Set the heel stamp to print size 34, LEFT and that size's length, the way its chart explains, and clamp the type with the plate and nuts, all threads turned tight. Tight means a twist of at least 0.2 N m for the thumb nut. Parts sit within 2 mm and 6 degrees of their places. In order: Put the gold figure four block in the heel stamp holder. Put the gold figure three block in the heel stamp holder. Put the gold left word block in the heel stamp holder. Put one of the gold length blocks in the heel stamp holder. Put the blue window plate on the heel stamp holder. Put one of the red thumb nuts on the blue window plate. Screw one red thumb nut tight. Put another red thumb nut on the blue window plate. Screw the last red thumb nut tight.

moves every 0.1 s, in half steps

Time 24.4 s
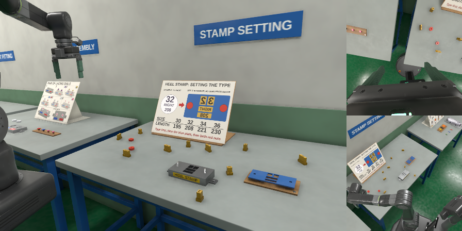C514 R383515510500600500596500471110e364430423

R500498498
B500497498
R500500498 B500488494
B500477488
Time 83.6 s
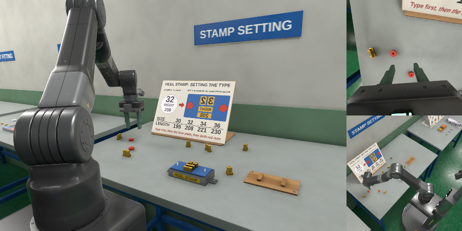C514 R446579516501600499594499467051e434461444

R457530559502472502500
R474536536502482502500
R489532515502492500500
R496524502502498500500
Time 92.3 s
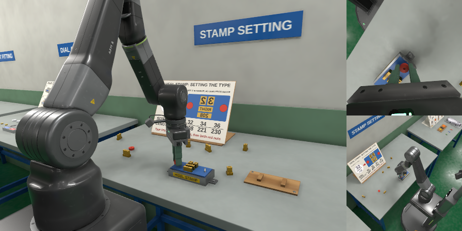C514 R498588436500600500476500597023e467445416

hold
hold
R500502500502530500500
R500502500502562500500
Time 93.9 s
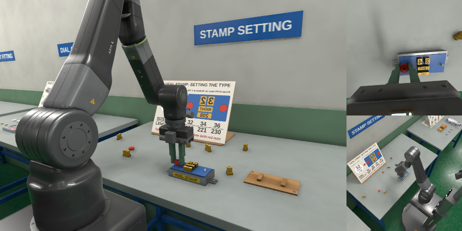C514 R498588436500600500578500437023e467445416

R496502498500612502500
R496502498500610502500
R496502498500610500500
R496502498500610500500
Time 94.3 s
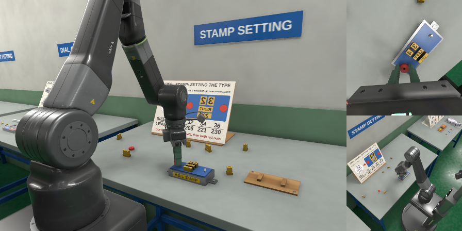C514 R498588436501600500505500400023e467445416

R496504498500610502500
R496504500502610502500
R496504500500610500500
R496504500500610500500
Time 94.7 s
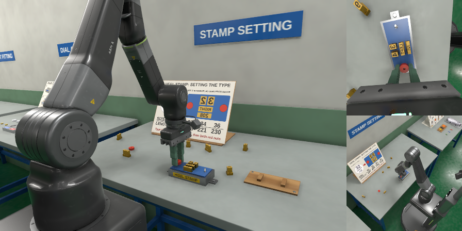C514 R498588436500600500430500429023e467445416

R496504500502610500500
R496504500502608500500
R496504500500594500500
R498504500500574500511
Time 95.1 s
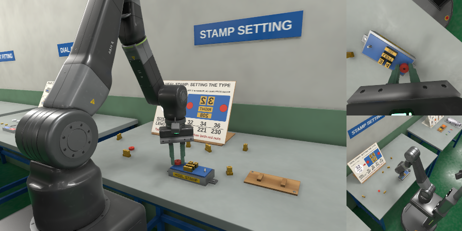C514 R498588436500600500400500499023e467445416

R498504500502544500500
hold
hold
R498500498500494500500
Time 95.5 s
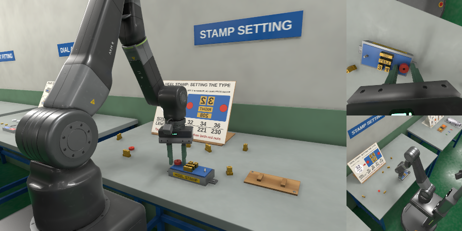C514 R498589436500600500402500518034e467445417

R498498498500468500500
R498498498500438500500
R500498498500410500500
R500498498500392500500
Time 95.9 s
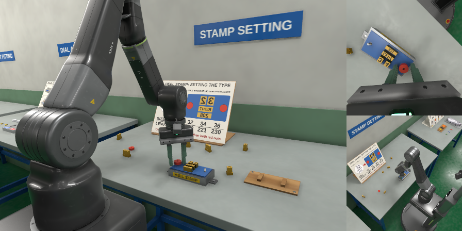C514 R498589436500600500403500475034e467445417

R500500500500384500500
R498500500500384500500
R498498498500384500500
R500498498500384500500
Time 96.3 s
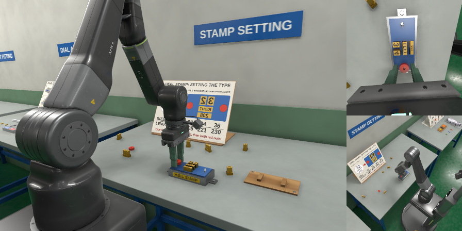C514 R498589436500600500459500409034e467445417

R500500498500384500500
R498500498500384500500
R498498498500384500500
R500498498500384500500
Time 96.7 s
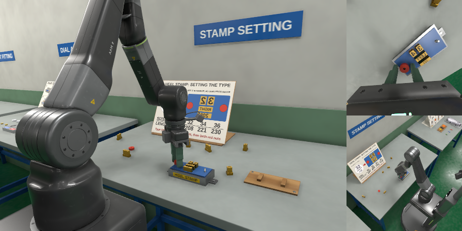C514 R498589436500600500545500411034e467445417

R500500498500384500500
R500500500500384500500
R498498500500382498500
R498498498500382498500
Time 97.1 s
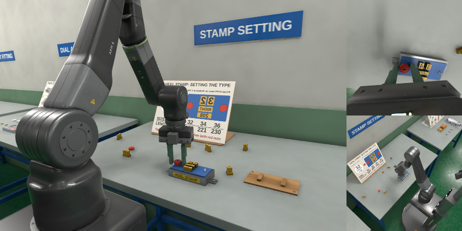C514 R498589436500600500598500480034e467445417

R498500498500384500500
R500500498500384500500
R500498498500384500500
R500498498500384500500
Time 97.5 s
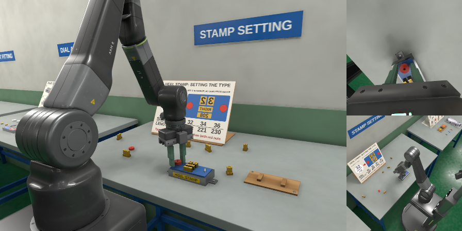C514 R498589436500600500584500555034e467445417

R500500498500384500500
R498500498500384500500
R498498500500384500500
R500498500500386500500
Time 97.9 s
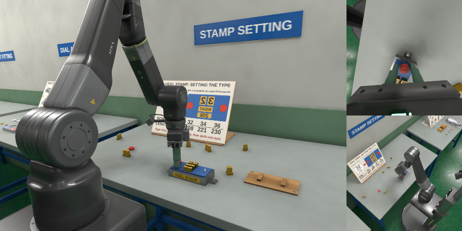C514 R498589436500600500499500600034e467445417

R500500498502402500500
R498500498502422500466
R498498498500456500500
R500498498500486500500
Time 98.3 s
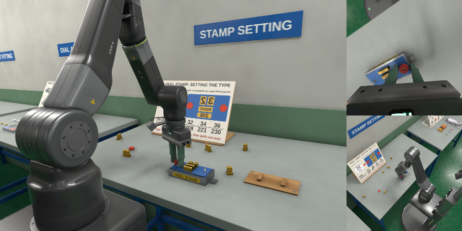C514 R498589436500600500444500583034e467445417

hold
hold
hold
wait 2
R500500500500532500500
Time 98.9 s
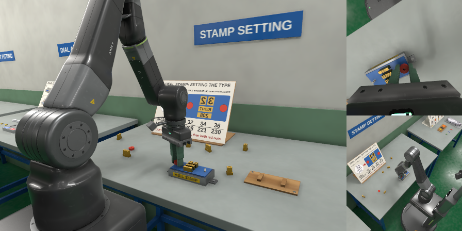C514 R498589436500600500444500583023e467445417

R500500500500568500500
R500500500500592500500
R500500500500608500500
R500500500500614500500
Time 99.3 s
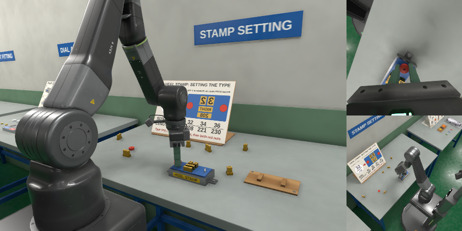C514 R498589436500600500506500600023e467445417

R500500500500616500500
R500500498500618500500
R500500498500616500500
R500500498500616500500
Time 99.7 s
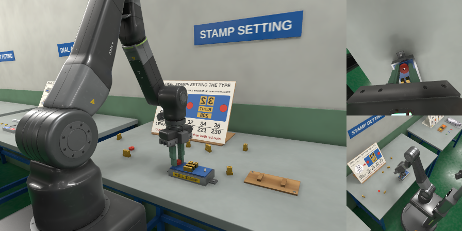C514 R498589436500600501582500558023e467445417

R498500498500616500500
R498500498500616500500
R498500498500618502500
R498500498500618502500
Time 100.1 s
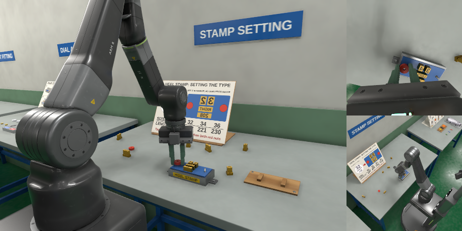C514 R498589436500600500596500472023e467445417

R498500498500616500500
R498500498500616500500
R498500498500616502500
R496500498502616500500
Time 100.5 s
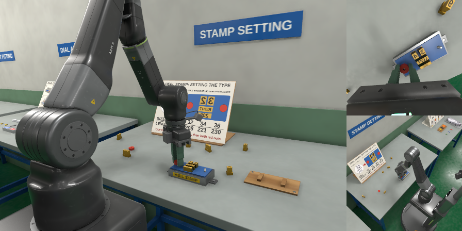C514 R498589436500600500539500408023e467445417

R496500498502618500500
R496500498500618502500
R496500498500616502500
R496500500502616500500
